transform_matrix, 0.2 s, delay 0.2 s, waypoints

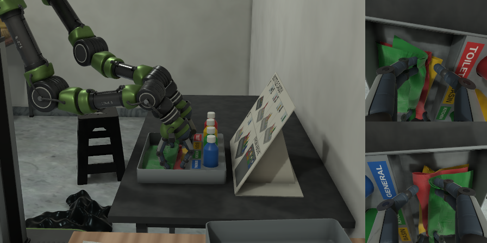R 619 -341 38, 0 0 -100, -100 -3 0, 31, tips 0 -24 146, 12 23 147, -12 25 147. L 623 -154 39, 0 0 -100, 100 3 0, 30, tips 0 24 145, 12 -24 147, -12 -23 146. Base. Camera 693 -1766 654, -3 95 -32, 100 4 0
right matrix: 0.025 -1.000 -0.002 0.619 -1.000 -0.025 0.001 -0.341 -0.001 0.002 -1.000 0.038; gripper: 0.031; thumb: 0.000 -0.024 0.146; index: 0.012 0.023 0.147; middle: -0.012 0.025 0.147
left matrix: -0.033 0.999 0.003 0.623 0.999 0.033 0.000 -0.154 0.000 0.003 -1.000 0.039; gripper: 0.030; thumb: 0.000 0.024 0.145; index: 0.012 -0.024 0.147; middle: -0.012 -0.023 0.146
base: 0.000 0.000 0.000

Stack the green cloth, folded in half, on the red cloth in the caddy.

right matrix: 0.025 -1.000 -0.002 0.619 -1.000 -0.025 0.001 -0.341 -0.001 0.001 -1.000 0.049; gripper: 0.030; index: 0.012 0.024 0.146; middle: -0.012 0.023 0.147
left matrix: -0.048 0.999 0.007 0.622 0.999 0.048 0.003 -0.154 0.003 0.007 -1.000 0.049; gripper: 0.031; thumb: 0.000 0.024 0.146; index: 0.012 -0.024 0.146
base: 0.000 0.000 -0.001
